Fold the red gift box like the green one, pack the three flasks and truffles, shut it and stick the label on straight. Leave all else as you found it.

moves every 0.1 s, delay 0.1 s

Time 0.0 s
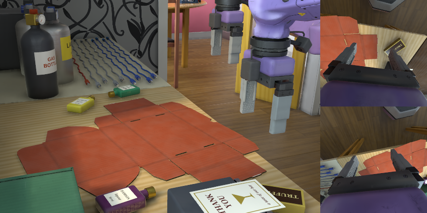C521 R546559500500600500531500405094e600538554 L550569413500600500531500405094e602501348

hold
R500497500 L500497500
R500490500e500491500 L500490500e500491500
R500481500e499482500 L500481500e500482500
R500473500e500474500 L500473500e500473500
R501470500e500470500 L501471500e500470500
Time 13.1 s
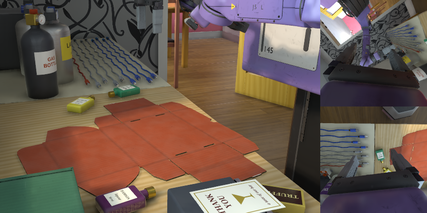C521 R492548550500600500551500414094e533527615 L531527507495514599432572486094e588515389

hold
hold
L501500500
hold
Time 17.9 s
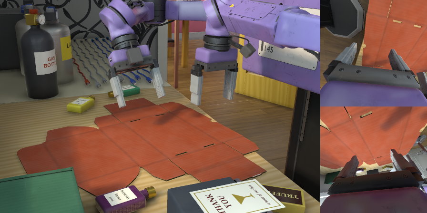C521 R491578455527587459587496550094e494532561 L534578465496600498415495447094e578526394

R502506487496495505500
R500502495498498502500
hold
R500500500
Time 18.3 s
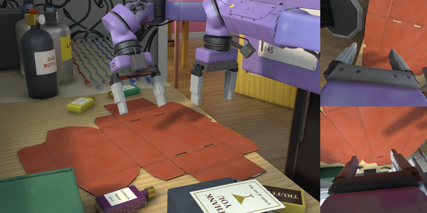C521 R491579453526587457585500552094e494532559 L534578466496600498415495447094e578526394

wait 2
R500516500500500500496 L493511512500500500494
R499531499 L485523523
R499541500 L479534534e473523530
R498541500 L477537536
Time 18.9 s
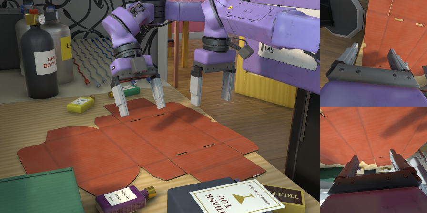C521 R492584453526587458585500553090e494534558 L532582469496600498415496447088e574529399

R499538500 L483528528
R500534500
R501524500 L496507507
hold
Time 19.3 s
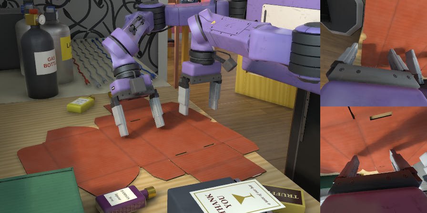C521 R491594453527586457585500553090e494538558 L527590477497600497415496447088e569533405

hold
Re501510501
hold
hold
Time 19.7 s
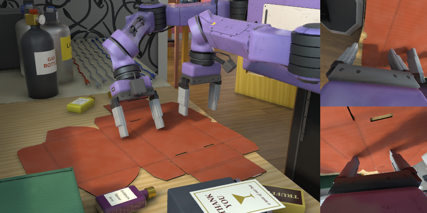C521 R491594453527586456585500553090e494539558 L527590478496600497415495447088e569534405

hold
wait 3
L498500499
L497501498
hold
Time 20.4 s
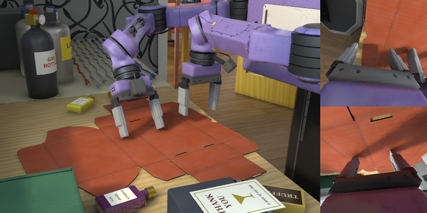C521 R491594453527586456585500553090e494539558 L527590478496600498415495447088e569534405

L497501498
hold
hold
hold
L498510499
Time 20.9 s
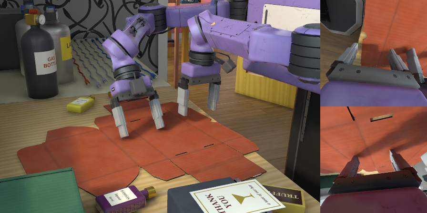C521 R491594453527586456585500553090e494539558 L526590477496600498415495447088e569534405

L497518498
L497521498e500514501
L496518498e501515500
L490512494
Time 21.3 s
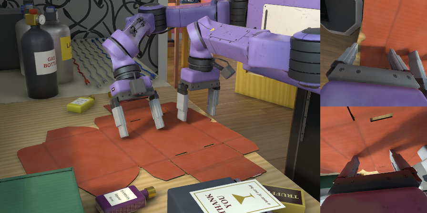C521 R491594453527586456585500553090e494539558 L526595477496600498415495447088e569537405

L484506491
L485503491
L488501493
L489497493
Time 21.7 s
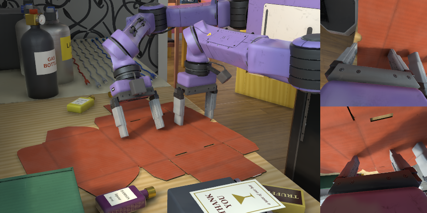C521 R491594453527586456585500553090e494539558 L524596476498600499415497448091e569539406

L489493493
R502516501 L490487493
L490483493
L488481492e500490499
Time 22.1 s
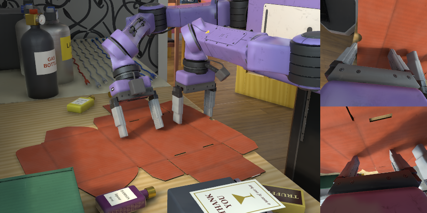C521 R491594453526586456585500552089e494539558 L523593476498600499415498448091e569536406

L488482491
L500492491
L514505490
L527519478e519510475
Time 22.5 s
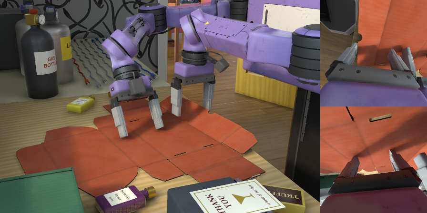C521 R491594453526586456585501552089e494539558 L523590474497600498415497447088e570534404

L532524468
L525519469
L513511476
L502505486
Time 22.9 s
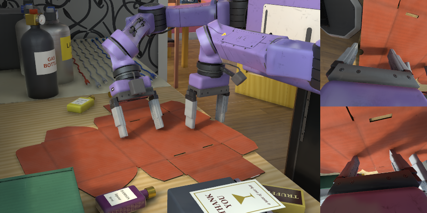C521 R491594452526586456585500552089e494539558 L532595466496600498415495447088e577538395

L496501491
L494495494
L493487495
L491478495e500489499
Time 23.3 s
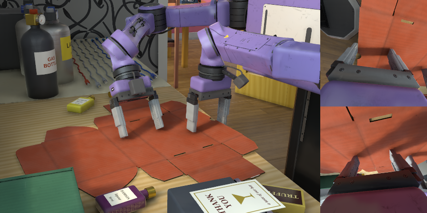C521 R491594453526586456585500552089e494539558 L531594464496600498415495447089e578537394

L487472493e499486500
L480469488503500502500e504489495
L474469484507500505500e509494491
L467474480511500507500e514506487
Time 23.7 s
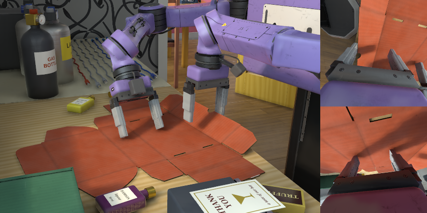C521 R491594453526586456585500552089e494539558 L528586462496600500415496448089e579533394

L461481476514500510500e518515484
L458491474515499511500e519525485
L458501473516499511500e519530487
L460512475514499510500e517533491
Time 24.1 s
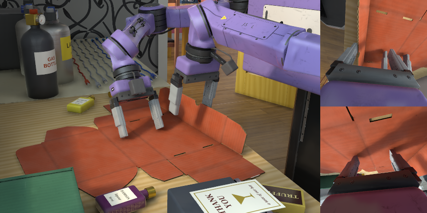C521 R491594453526586456585500552089e494539558 L517581455486598516415497447089e584539389

L464520477512500509500e514532495
L470527481508500507500e509529499
L476532485e505524502
L484531490e503520503
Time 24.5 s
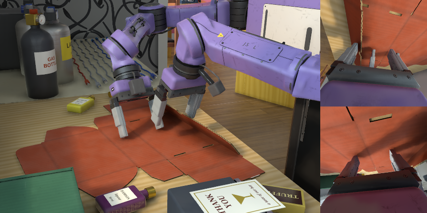C521 R491594453526586456585500552089e494539558 L508586449479594527416497447089e587547388

L489530493
L492527495
hold
L494522496
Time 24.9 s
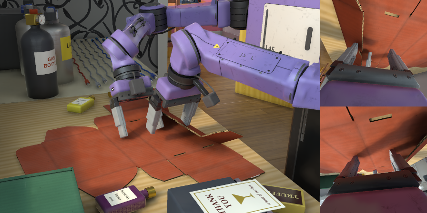C521 R491594453526586456585500552089e494539558 L505590448480594528416498446088e587550389

hold
hold
hold
L503502499
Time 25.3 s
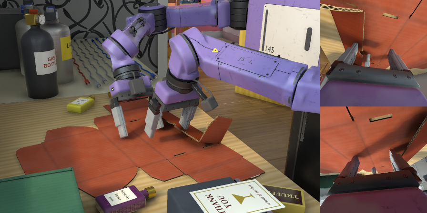C521 R491594453526586456585500552089e494539558 L505590448480594528416498446088e587550389

L510492500
L522482499496500501500
L535475498495500499500e517482484
L547476493494500497500e523481481
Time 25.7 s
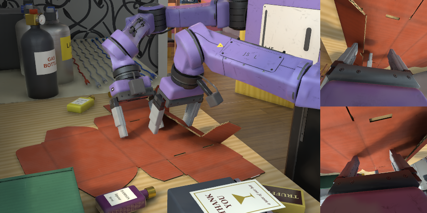C521 R491594453526586456585500552089e494539558 L511586448479594526416496446088e590547386

L556484488492500496500e530482479
L561497477492501495500e540487477
L561508467491501494500e548492476
L557513459492500494500e553494478
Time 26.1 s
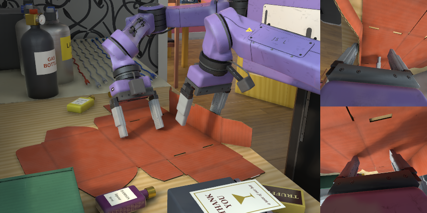C521 R491594453526586456585500552089e494539558 L530583441483597517416495447088e601542379

L550514457493500495500e553497482
L535510467
L520506480
L508503491
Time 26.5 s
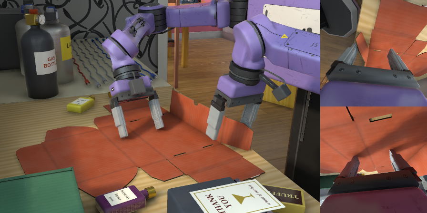C521 R491594453526586456585500552089e494539558 L541586432486598513416494447088e615542375

hold
hold
L499502499500500499500
L497502497
L485505488501501497500
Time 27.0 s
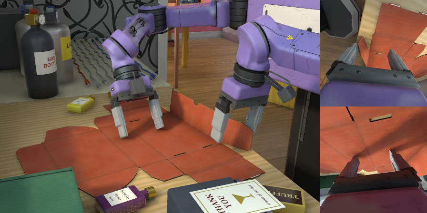C521 R491594453526586456585500552089e494539558 L542586431486598512416495447088e615541375

L473508478503501495500
L462509473503496495500e479504506
L458509474503488495500e476503507
L456507484502481496500e470504510
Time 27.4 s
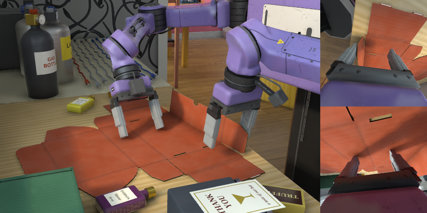C521 R491594453526586456585500552089e494539558 L535587426491598515416500446088e610542376

L455508496502476497500
L461506512502475497500
L468507525502474497500
L484508536502474497500
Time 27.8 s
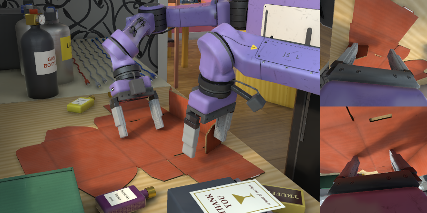C521 R491594453526586456586500552089e494539558 L521589426492598515433506426088e600542380

L497508540502473497500e482499509
L509509535502474496500
L514509527502475496500
L512507516502482497500
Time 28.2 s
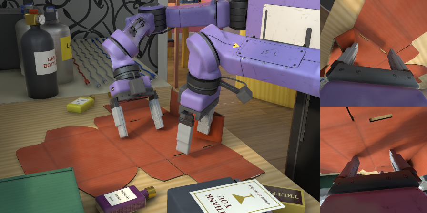C521 R491594453526586456586500552089e494539558 L521591436491599515453509412088e596541382

L507503506501488498500
L500498491501488498500
L495494480502484497483
L491493473501479497500e506491496
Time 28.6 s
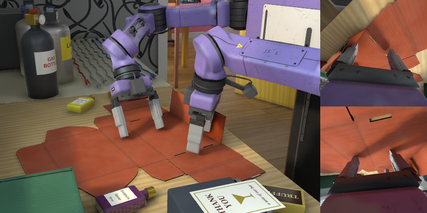C521 R491594453526586456585500552089e494539558 L524592438491599515468511406088e597540381

L489495471500477496500e503494498
L489498472499477495500
L488499473498477495500
L488500474498477495500
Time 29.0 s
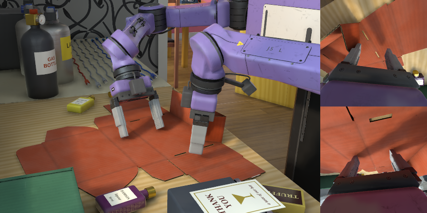C521 R491594453526586456585500552089e494539558 L521590429492599513492512401070e598537380

L487501475498477495500
L482502474498477495500
L477504474498476496500e487497507
L472504473498476496500
